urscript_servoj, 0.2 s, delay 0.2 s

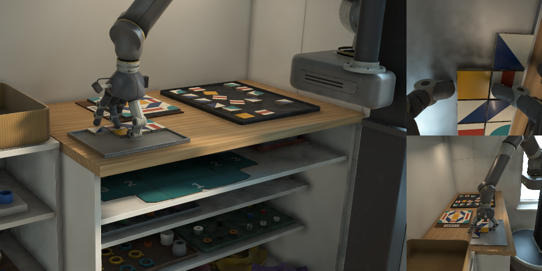R joints -54 52 -10 92 -3 38 33, 501 426 16, 10 0 -99, 99 -3 10, 50, tips 0 -39 159, 30 99 174, 0 34 160, -30 100 174. Torso joints 765. Base. Camera -820 1243 498, 73 -61 -30, -63 -78 4
servoj([-0.9340, 0.9020, -0.1826, 1.6050, -0.0476, 0.6719, 0.5770])
rq_move(172)
set_thumb([0.000, -0.039, 0.159])
set_index([0.030, 0.099, 0.174])
set_middle([0.000, 0.034, 0.160])
set_ring([-0.030, 0.100, 0.174])
set_torso([0.765])
set_base([0.000, 0.000, 0.0000])

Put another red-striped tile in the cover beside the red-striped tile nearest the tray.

servoj([-0.9351, 0.8897, -0.1841, 1.6072, -0.0520, 0.6840, 0.5736])
set_thumb([0.000, -0.038, 0.159])
set_index([0.030, 0.110, 0.168])
set_middle([0.000, 0.035, 0.161])
set_ring([-0.030, 0.112, 0.166])
